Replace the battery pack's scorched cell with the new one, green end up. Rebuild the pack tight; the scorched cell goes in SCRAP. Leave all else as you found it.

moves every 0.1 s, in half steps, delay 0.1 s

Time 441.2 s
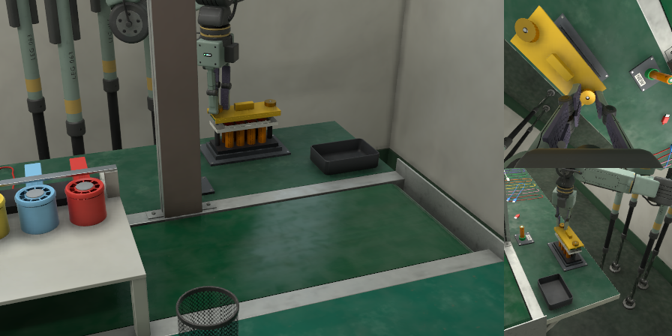C526 R480624583500600500487500401023e505569670

R501500502500380500500e501502502
R501500502500384500500e498492501
R501500502500384500500e500500500
R501500502500382500500e500500500
R499500503500384500500e502506499
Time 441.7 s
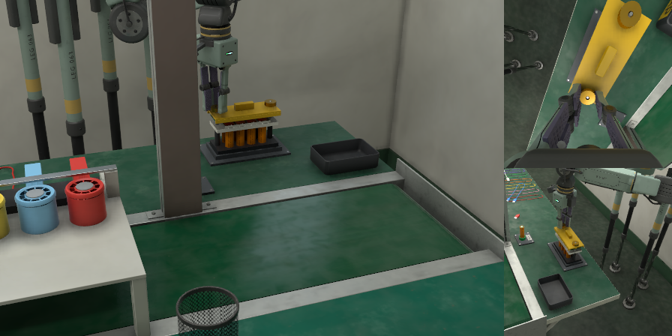C526 R480624583500600500577500436023e505569670

R498500501500382500500
R498500501500380500500e500500500
R498500501500382500500e500500500
R498500501500382500500e503508498
R499500498500380500500e500498500
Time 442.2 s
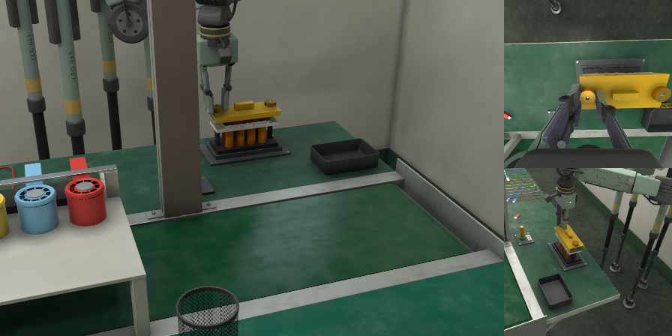C526 R480624584500600500586500551023e505569670

R499500498500382500500e502506499
R499500498500382500500e500500500
R499500498500380500500e500500500
R499500498500380500500e498496501
R499500498500384500500
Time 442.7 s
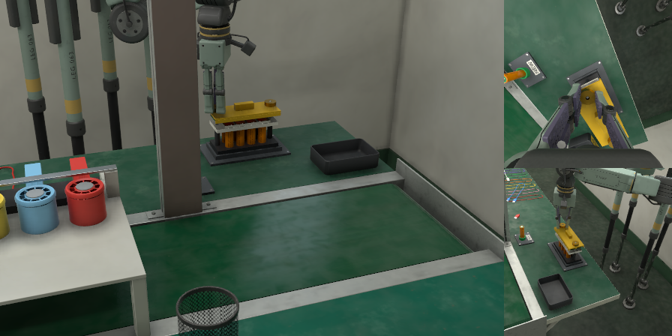C526 R480624584500600500493500600023e505569670

R499500498500380500500e498494501
R499500498500390500510e501500502
R499500498500430500508
hold
hold
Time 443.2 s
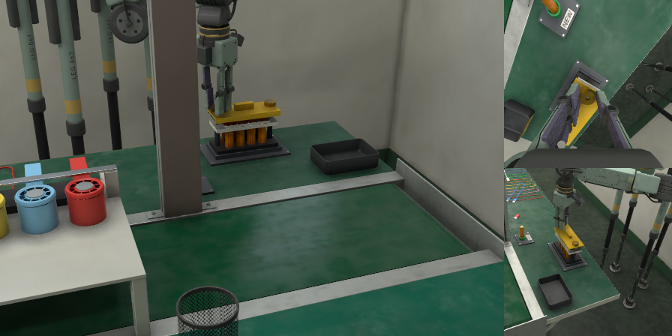C526 R480624583500600500420500560031e504567670

R503500501500508500500
R501500502500550500500
R500500500500594500500
R498500501500614500500e514544493
R501500502500614500500
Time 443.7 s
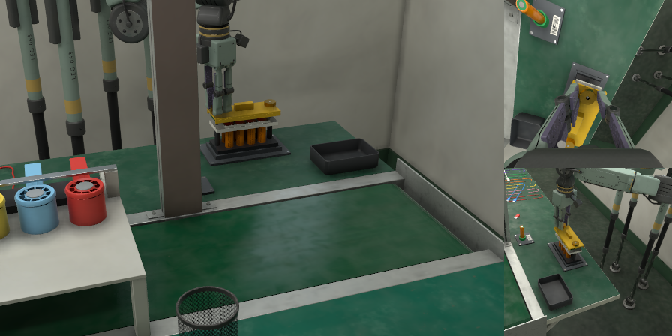C526 R480624583500600500455500589031e506572669

R501500502500618500500
R500500500500618500500
R500500500500616500500e503510498
R501502502500618500500e501502502
R501500502500616500500
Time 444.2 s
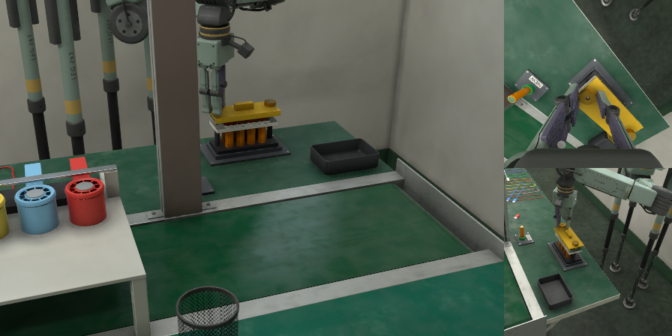C526 R480624583500600500559500580031e507578668

R500500500500618500500e498494501
R502500499500618500500
R500498500500614500500e500498500
R502500499500618500500e500500500
R502500499499618498500
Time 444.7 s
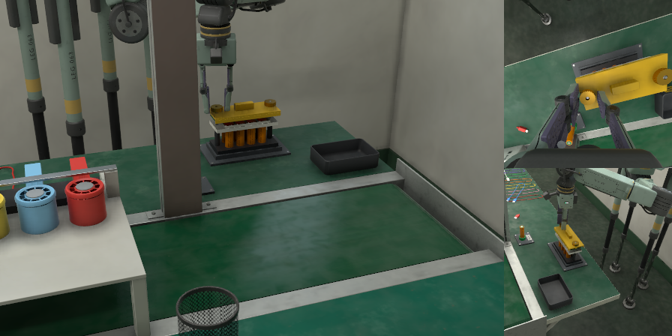C526 R480624584500600500600500494031e507579668

R500500500500616500500e498494501
R499500498500610500486
R500500500500568500500
hold
hold
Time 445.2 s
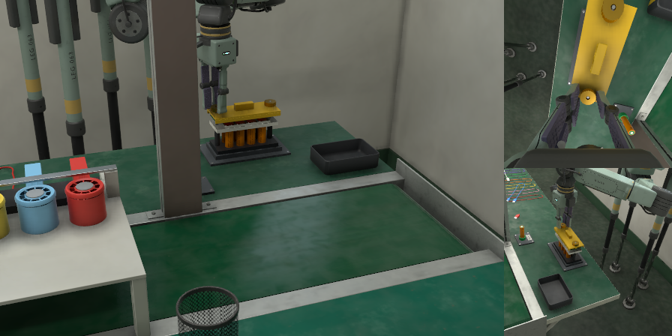C526 R480624583500600500552500415026e508579668

hold
R500500500500500500500
hold
R500500500500500500492
hold
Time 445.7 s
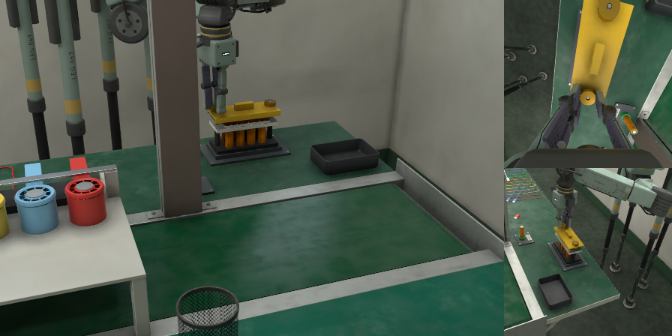C526 R480624583500600500551500414023e508580668

hold
hold
hold
R500500500500450500500
R500500500500402500500
R500500500500384500500
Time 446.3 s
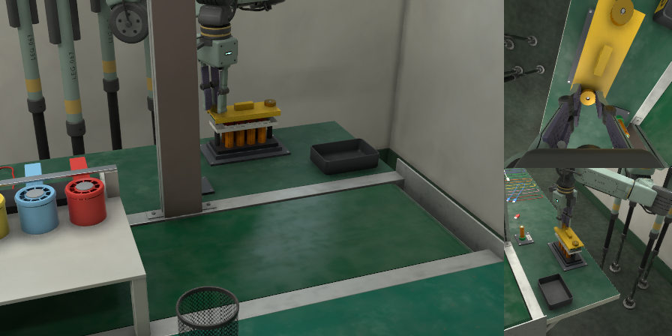C526 R480624583500600500578500438023e507577669

R500500500500382500500
R500500500500384500500
R500500500500380500500e492474505
R500500500500380500500e497490502
R500500500500382500500e500502500
